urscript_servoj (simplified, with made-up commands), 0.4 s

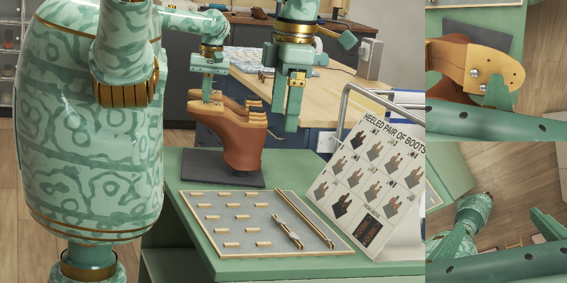R joints 12 129 11 121 164 -102 62, 319 -351 432, 0 0 -100, 0 -100 0, 110. L joints 84 108 -80 112 127 -107 -56, 277 555 245, -1 0 -100, -100 7 1, 0. Torso joints 367. Base. Camera 84 -1454 702, 11 95 -28, 99 -8 10
right: servoj([0.2166, 2.2474, 0.1956, 2.1197, 2.8614, -1.7765, 1.0884])
right: rq_move(0)
left: servoj([1.4652, 1.8819, -1.4017, 1.9541, 2.2124, -1.8620, -0.9712])
left: rq_move(255)
set_torso([0.367])
set_base([0.000, 0.000, 0.0000])

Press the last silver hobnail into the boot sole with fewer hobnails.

right: servoj([0.2181, 2.2456, 0.1937, 2.1202, 2.8602, -1.7770, 1.0882])
left: servoj([1.4602, 1.8827, -1.3642, 1.9572, 2.2457, -1.9022, -0.9467])
left: rq_move(254)
set_base([0.000, 0.000, 0.0001])
